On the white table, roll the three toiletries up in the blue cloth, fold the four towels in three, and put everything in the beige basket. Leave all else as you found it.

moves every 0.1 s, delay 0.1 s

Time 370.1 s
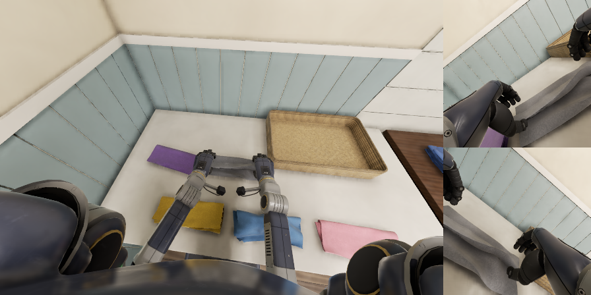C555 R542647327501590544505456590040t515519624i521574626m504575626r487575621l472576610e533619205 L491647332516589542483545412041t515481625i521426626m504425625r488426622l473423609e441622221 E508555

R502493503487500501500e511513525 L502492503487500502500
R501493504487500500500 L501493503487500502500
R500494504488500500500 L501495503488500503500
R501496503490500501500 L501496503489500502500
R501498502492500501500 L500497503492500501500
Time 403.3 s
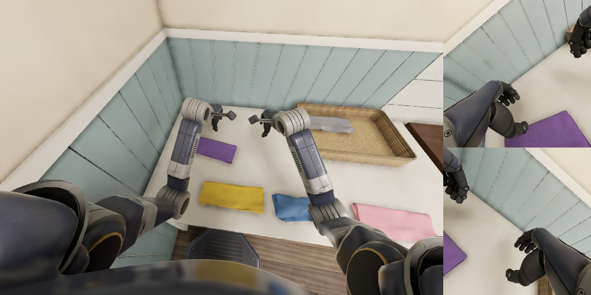C555 R549616356497599516508484598050t515514625i521580625m504579626r487580622l472582609e582614266 L499616365510599513478515404050t515486624i521421625m504421625r487420622l473418609e463620280 E508555

hold
hold
hold
hold
R493500496t500494500i500506500m500506500r500506500l500506500 L494500498t500506500i500494501m500494500r500494500l500495500
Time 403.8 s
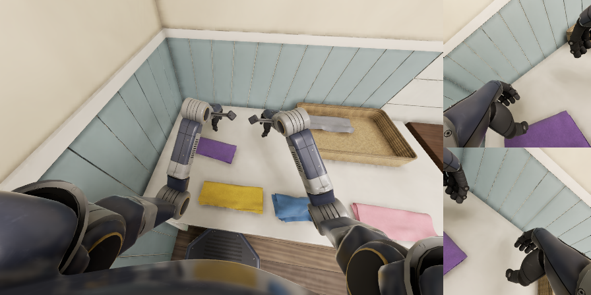C555 R549616356496599516508484598050t515514625i521580625m504579626r487580622l472582609e581614266 L498616365510599513478515404050t515486624i521421625m504421625r487420622l473418609e462620280 E508555

R486501494500501500500 L489500498500501500500
R480501493500502500500 L484501498500502500500i500496500
R477502491i500501500 L480503498l500498500
R477504490500501500500 L480504498500502500500
R478505491500502500500 L480505497
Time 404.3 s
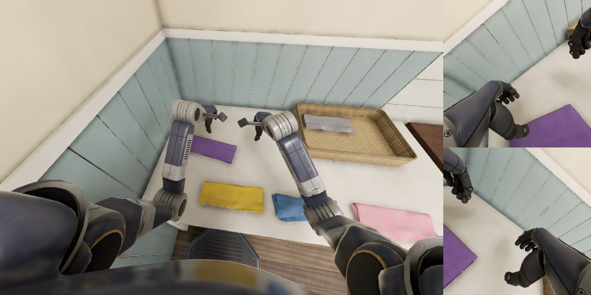C555 R540617353497599516510484598062t515508625i521585625m504585626r487586622l472588609e578615267 L491617365510599513476515404061t515491624i521415625m504415625r487414622l473412609e459621278 E508555

R479506492499502500500 L482506497500501500500
R479507492499502500500 L483507497500502500500
R480508492500502500500 L483507497500502500500
R481508492500502500500 L484508497500502500500
R483509492 L485509497
